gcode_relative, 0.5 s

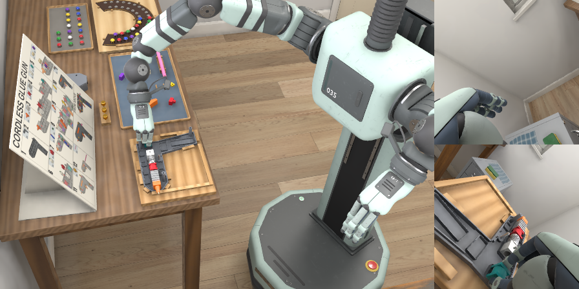R 528 -314 35, 5 2 -100, 42 91 4, 2, tips 13 28 104, 13 47 105, 6 38 53, -9 36 47. L 419 309 305, 0 0 -100, -100 0 0, 81, tips 13 10 103, 18 -89 104, 3 -89 105, -11 -90 102. Base. Camera 1007 569 1096, -44 -53 -73, -80 60 4

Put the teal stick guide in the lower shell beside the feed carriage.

T1 G91 G1 X0.0 Y0.0 Z0.0 A0.0 B0.0 C0.0 S12.6
T1 M100 (thumb) -0.1 -10.5 0.8
T1 M100 (index) -0.9 12.7 1.1
T1 M100 (middle) 0.0 -1.0 2.0
T1 M100 (ring) 0.0 -1.0 2.1
